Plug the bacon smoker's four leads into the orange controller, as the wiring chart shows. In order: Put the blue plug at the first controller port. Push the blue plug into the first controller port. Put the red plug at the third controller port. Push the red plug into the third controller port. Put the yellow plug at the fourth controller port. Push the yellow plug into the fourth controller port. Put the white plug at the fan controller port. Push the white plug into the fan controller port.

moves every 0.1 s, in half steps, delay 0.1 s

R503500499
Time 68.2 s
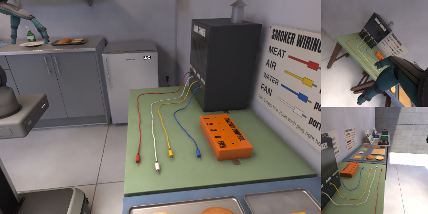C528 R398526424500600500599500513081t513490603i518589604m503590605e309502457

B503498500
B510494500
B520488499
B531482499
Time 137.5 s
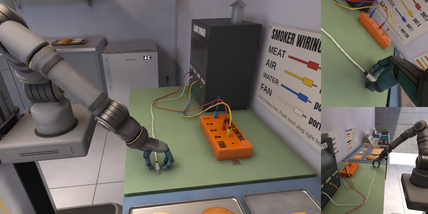C528 R498609370500600500599500512023t512521605i520556605m505555606e414512376

Rt500507499i500496500m500495499
Rt500508499i500496500m500495500
Ri500496500m500495500
Ri500495500m500496500
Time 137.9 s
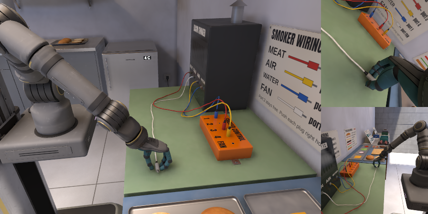C528 R498609370500600500599500512014t512524605i520551605m505550605e414512376

Rt500507499i500495500m500495500
Ri500495500m500495500
Rt500503500i499495500m500497500
Rt501505499i499499500m500499499
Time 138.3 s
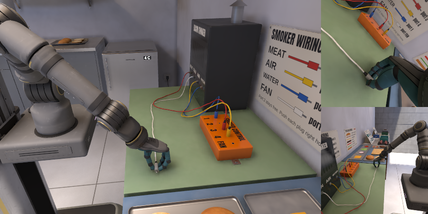C528 R498609370500600500599500512009t512525605i521547606m505546606e414512376

Rt501510497i499498498m500498498
Rt501514496i499496498m500496497
hold
R502500501t501513496m500495498
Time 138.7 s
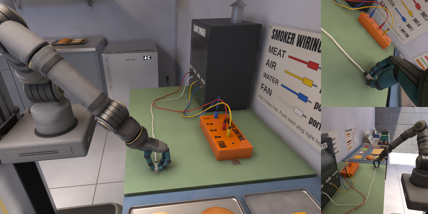C528 R498609370500600500599500512008t512526605i520547605m505546605e414512376

R502496501i499495498
R506480502
R511458502
R523436505502508497500
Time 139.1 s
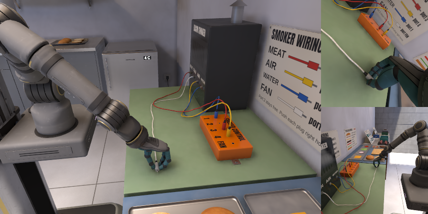C528 R499607370500600500599500512008t512527605i520547605m506547605e414511377

R540422509507522493500
R555420511513540487500
R567426515519556481500
R573436516525564473500
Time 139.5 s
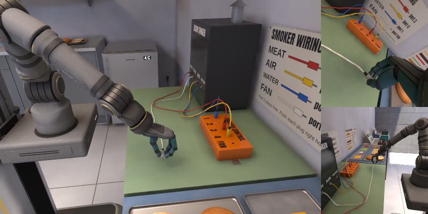C528 R504597371504600504600496500008t512527605i520547605m506547605e414507382

R576446516530568469500
R576456516533566464500
R573462516535564461500
R571470515537560457500
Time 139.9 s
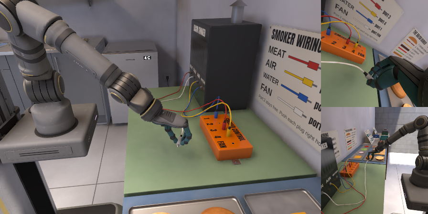C528 R518588374526595516589482459008t512527605i520547605m506547605e418504389

R568474516539556454500
R567480515541552451500
R566482516543548449500
R566486516544546447500t502512497m499494497
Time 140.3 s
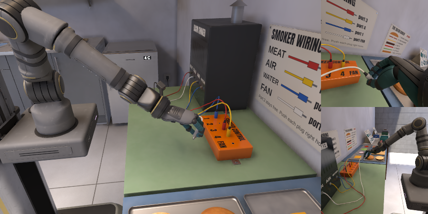C528 R529583377554581523568474431008t512527605i520547605m506547605e420509382

R564488515545544446500
R564492515546540444500
R563496517547538442500
R563498517545536441500
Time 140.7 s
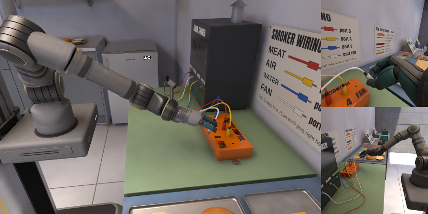C528 R540581380580555525543478412008t512527605i520547605m505547605e427522370

R560502517546534439500
R558506516544532440500
R556510517541528441500
R550514515535524449500
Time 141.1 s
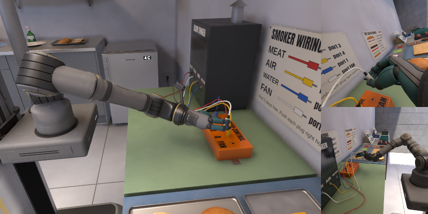C528 R550580382596521518521490403008t512527605i520547605m505547605e438540365

R539518513526518460500
R528518508516512475500
R518514505510508485500
R512508503
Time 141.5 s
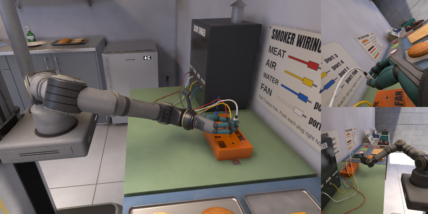C528 R555582383599502512512499401008t512527605i520547605m505547605e446550367

hold
hold
R500500500501500498500
R500500500
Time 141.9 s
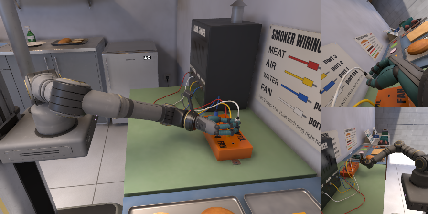C528 R556583384599500511511500401008t512527605i520547605m505547605e447552368

hold
hold
R498516499497500501500
R499532497
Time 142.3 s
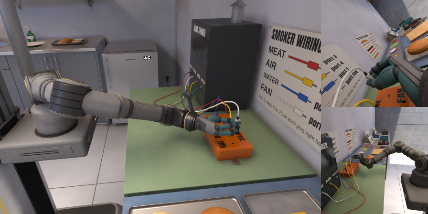C528 R556583384599500511511500401008t512527605i520547605m505547605e447552368

R498546496496500502500
R499550497497500501500
R498548499497500501500
R500542500
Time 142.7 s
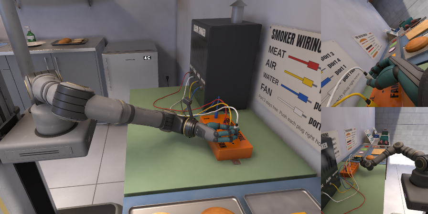C528 R556590383599500511511498401008t512527605i520547605m505547605e448555369

R500534500
R500522500
R500516500
R500514500
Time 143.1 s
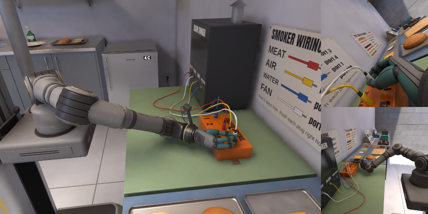C528 R556595383599500511511498401008t512527605i520547605m505547605e449558369

R500512500
R500510500
R500508500
hold
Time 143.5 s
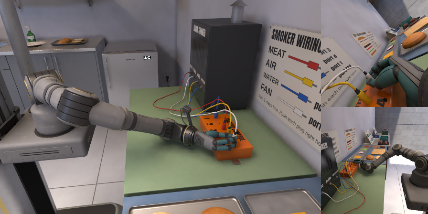C528 R556596383599500511511498401008t513527605i520547605m505547605e450559369

hold
hold
R502506501t500514496m500493497
R501510503t500517494i498493497m499492496
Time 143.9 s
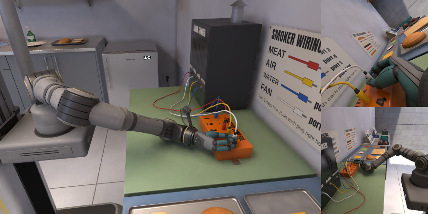C528 R556596383599500511511498401007t514527605i520548605m505547605e450559369

R501512503i498492497
Rm499491496
hold
R502510501
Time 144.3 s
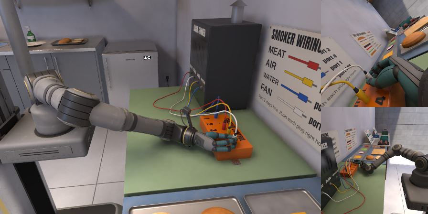C528 R556597383599500511511498401007t514528605i520548605m505547605e450560370

hold
hold
Rt498515494
hold
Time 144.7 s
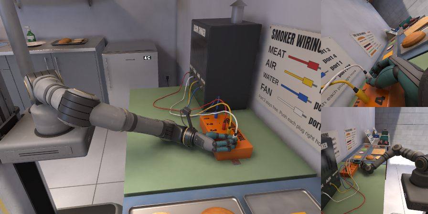C528 R556597383599500511511497401007t515528605i520548605m506547605e450560370

R501506503t499508498i499495499m499495498
R501504503t500500501i500499500m500499500
R501502503t500499500i500501500m500501500
R502498501t500499500i500502500m500502500
Rt499498499i500503499m500502499
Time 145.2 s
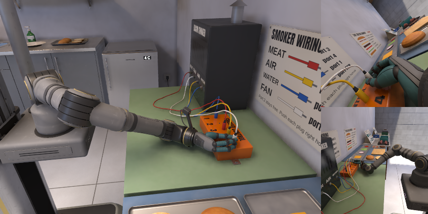C528 R556597383599500511511498401010t515526605i521550606m506549606e450560370

R500496500t499497499i500503499m500502499
R489490498t499492500i500508500m500510500
R470480495t499494500m500509500
R459466490494496506500t498496500e462462471
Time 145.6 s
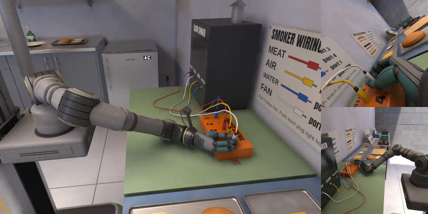C528 R555597383599501511511498401020t514522605i521555605m506554605e449558369

R458458487485488512500t499499500i499502500e451442468
R469456485473476523500e445424471
R483460486464466534500e444408483
R494466487457460541500
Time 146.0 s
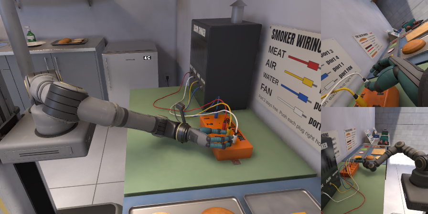C528 R549591382598509517518491402027t513519605i520558606m506559605e441548364

R502472489452458545500
R505474492451456547500
R509476494451456547500
R510478495451456547500
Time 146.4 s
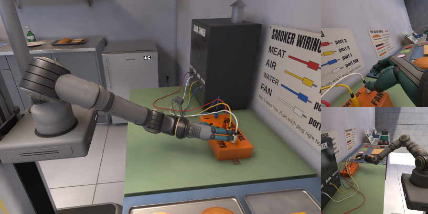C528 R549587381587537533543474414027t513519605i520558606m505559605e435533367

R513480494451456547500
R515482495451454547500
R518482498451454547500
R519482500451452547500
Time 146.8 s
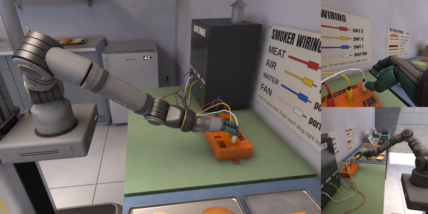C528 R551586380566566537569468435027t513519605i520558606m505559605e435524373

R518484502452452545500
R519486503451450542500
R519490503451450542500
R521494504451450542500
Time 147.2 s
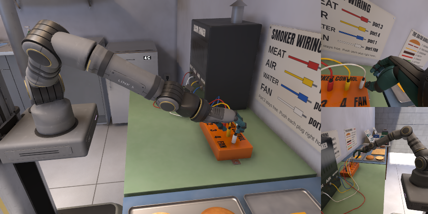C528 R553584380538587531589473464027t513519605i520558606m505559605e439522379

R522498507452450541500
R521502511453450539500
R522510514454452537500
R520518517462460530500
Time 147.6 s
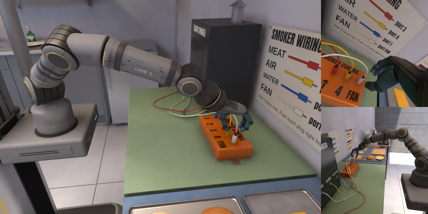C528 R555584380512598513599489495027t513519605i520558606m505559605e449527384

R516530520475474520500
R510534521
R506530516
R503520509
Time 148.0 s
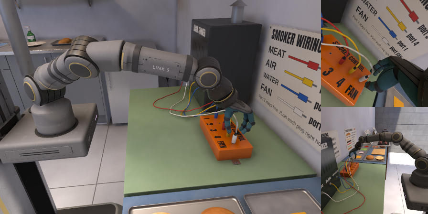C528 R557588383500600501599500510027t513519605i520558606m505559605e455533387

R503512507
hold
hold
hold
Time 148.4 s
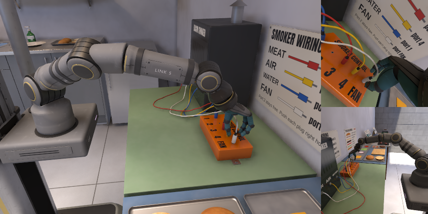C528 R558591384500600500599500510027t513519605i520558606m505559605e455533388

hold
Rt499506500i500494500m500495500
hold
Rt500506500i500494500m500495500
R499500497t500505500i500494500m500495500
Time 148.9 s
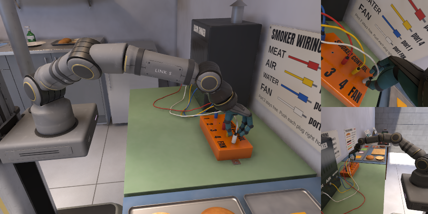C528 R558591384500600500599500510016t513525605i520553606m505554605e455533388

Rt500505500i500494500m500495500
Rt500505500i500494500m500495500
R500498500t500505500i500494500m500494500
Rt500505500i500494500m500494500
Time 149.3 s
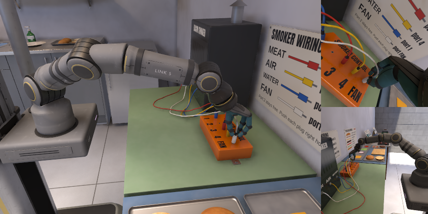C528 R558591384500600500599500510005t513530605i520547606m506549606e455533387

Rt500502500m500494500
Rt500503499m500499499
Rt500507497i499496498m500498498
Rt501511496i499496498m499496497
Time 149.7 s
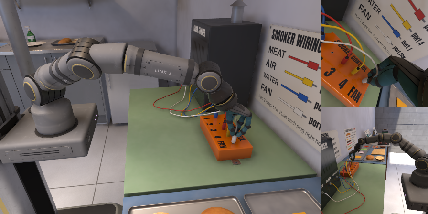C528 R558591384500600500599500510001t513531605i520543606m506546606e455533387

R497502501
Rt501508498
R494506501497498501500
R497512501m500494497
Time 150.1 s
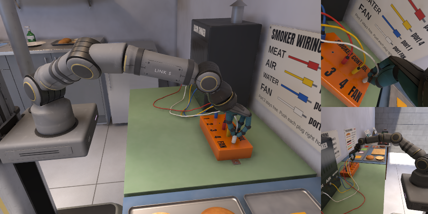C528 R558591384500600500599500510000t513533604i520543605m505547606e455533387

R497516501t501508497
R500522500t501509497i499496499
R500526500502500501500t501510496i498495498m500493497
R500528500
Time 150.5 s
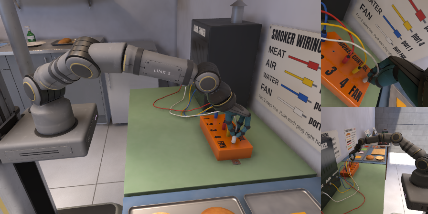C528 R557591384501600499599499511000t513533604i520543605m505546605e455533387

R498528499m500494497
R500524500
hold
hold
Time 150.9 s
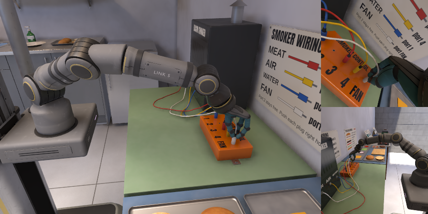C528 R557592384501600500599499511000t513533604i520543605m505546605e455533387

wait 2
R499512502
R499504502
R500498500
R500494500
hold
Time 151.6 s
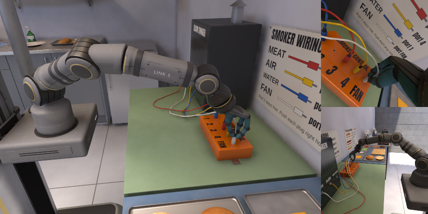C528 R557592384500600500599500511000t513533604i520543605m505547605e455533387

Rt501509497
Rt501507498i499496499m500495498
hold
hold
hold
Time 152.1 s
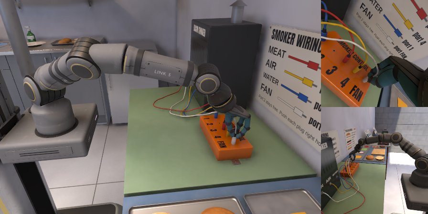C528 R557592384500600500599500511000t513533604i520543606m505547606e455533387

hold
hold
R499496502
hold
hold
R497496501
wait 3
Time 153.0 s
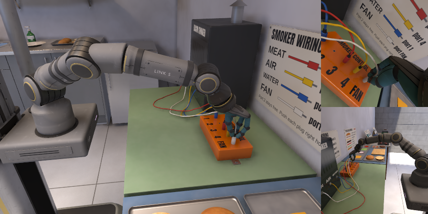C528 R557592384500600500599500511000t513533604i520543606m506547606e454532387

R500496500t501506498i499498499m500496498
R499496497t500499500i501505501m500502499
Rt500490500i500513500m500509499
Rt500488500i501515500m500511499
Rt500488500i500512499
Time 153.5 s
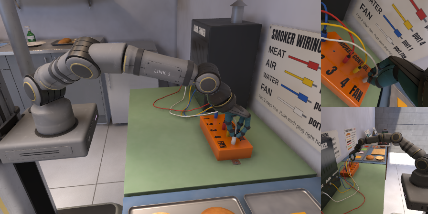C528 R557591384500600500599500511009t513529604i520549606m506551605e454532387

R499498497t500494500
R496478488
R490454475i499501500
R473428464
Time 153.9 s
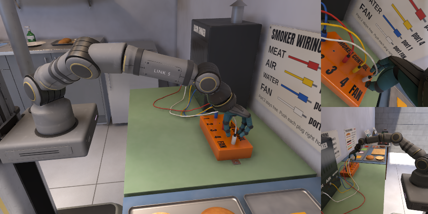C528 R557590383500600500599500511026t513520604i521559605m506558605e454532387

R452412457
R425406461
R404410464
R389418473
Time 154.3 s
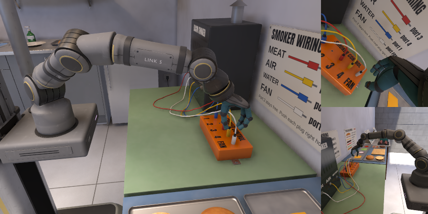C528 R550577377501600500599500511026t513520604i520559605m506559605e445522384

R384430480
R394446486
R413462494
R440476497
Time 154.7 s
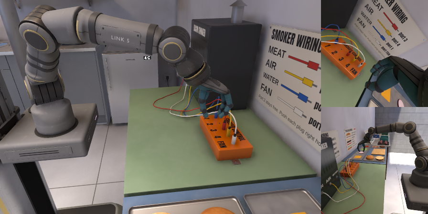C528 R533566373501600500599499511026t513520604i520559605m506559605e429510385

R461486498
hold
R488496500e491498496
hold
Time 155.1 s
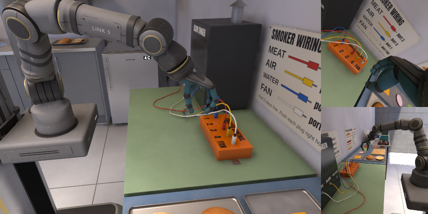C528 R526564373500600500599500511026t513520604i520559605m506559605e425508387

hold
R500500500
hold
hold
hold
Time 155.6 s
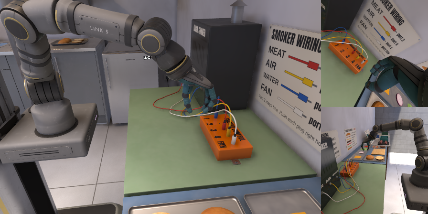C528 R526564373500600500599500511026t513520604i520559605m506559605e424508386

hold
R503502499
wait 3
R500500500
hold
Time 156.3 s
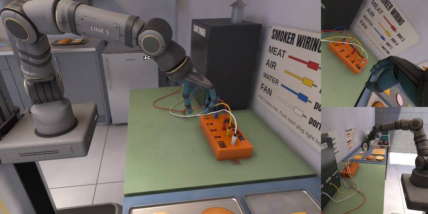C528 R526564373500600500599500511026t513520604i520559605m506559605e425508386

hold
hold
hold
hold
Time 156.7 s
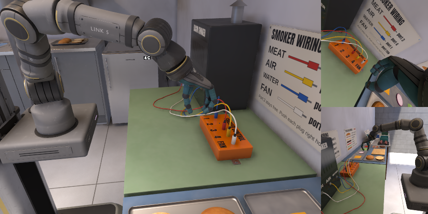C528 R526564373500600500599500511026t513520604i520559605m506559605e425508386

done
